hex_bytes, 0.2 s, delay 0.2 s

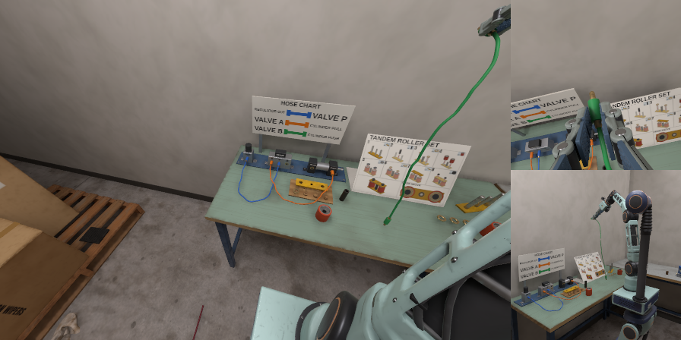R 506 31 464, 16 66 73, 98 0 -21, 14. Base. Head 14 45. Camera 716, 0 70 71, 100 0 0

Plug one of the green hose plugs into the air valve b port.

8087FE7FC800800800FFF800800800800800
